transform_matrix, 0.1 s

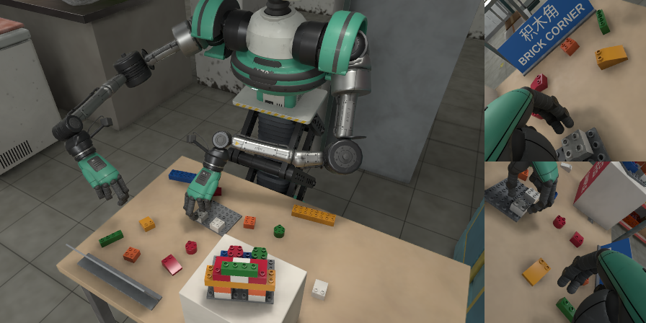R 551 -253 103, -1 0 -100, 16 99 0, 45, tips 15 17 125, 24 77 125, 6 76 125, -10 41 66, -22 39 60. L 437 -48 43, 0 0 -100, -99 10 0, 37, tips 15 -21 124, 23 -73 126, 6 -74 125, -10 -42 58, -22 -41 52. Base. Camera 1020 410 812, -68 -37 -63, -47 88 0
right matrix: -0.988 0.157 -0.007 0.551 0.157 0.988 0.002 -0.253 0.007 0.001 -1.000 0.103; gripper: 0.045; thumb: 0.015 0.017 0.125; index: 0.024 0.077 0.125; middle: 0.006 0.076 0.125; ring: -0.010 0.041 0.066; little: -0.022 0.039 0.060
left matrix: -0.104 -0.995 0.000 0.437 -0.995 0.104 -0.003 -0.048 0.003 -0.001 -1.000 0.043; gripper: 0.037; thumb: 0.015 -0.021 0.124; index: 0.023 -0.073 0.126; middle: 0.006 -0.074 0.125; ring: -0.010 -0.042 0.058; little: -0.022 -0.041 0.052
base: 0.000 0.000 0.000

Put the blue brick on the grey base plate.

right middle: 0.006 0.077 0.126; ring: -0.010 0.041 0.065; little: -0.021 0.039 0.059
left matrix: -0.052 -0.999 0.000 0.415 -0.999 0.052 -0.003 -0.073 0.003 0.000 -1.000 0.063; gripper: 0.045; thumb: 0.015 -0.017 0.124; index: 0.023 -0.077 0.126; middle: 0.006 -0.078 0.125; ring: -0.010 -0.040 0.063; little: -0.022 -0.040 0.056
